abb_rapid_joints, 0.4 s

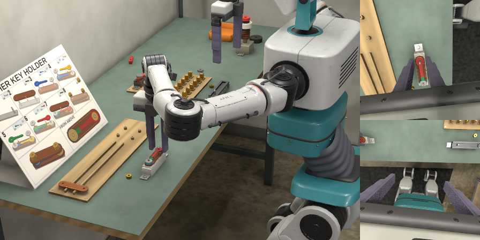R joints 129 9 -84 94 -50 97 -90, 304 27 266, 0 0 -100, 0 -100 0, 128. L joints 99 70 -94 119 -85 93 147, 386 313 53, 0 0 -100, -99 -13 0, 31. Torso joints 302. Base. Camera -460 1591 963, 45 -75 -47, -86 -50 -3
T_ROB_R: MoveAbsJ [129.3,8.8,-84.3,94.0,-50.1,97.4,-90.0], vmax, fine, tool0;
T_ROB_R: g_MoveTo 128.0;
T_ROB_L: MoveAbsJ [99.4,69.7,-94.0,118.7,-85.0,92.9,146.7], vmax, fine, tool0;
T_ROB_L: g_MoveTo 30.9;
Set_torso [301.7];
Set_base [0.0,0.0,0.0];

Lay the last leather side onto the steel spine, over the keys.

T_ROB_L: MoveAbsJ [99.8,69.6,-93.7,118.6,-84.5,93.4,146.7], vmax, fine, tool0;
T_ROB_L: g_MoveTo 28.9;
Set_base [0.1,0.0,0.0];
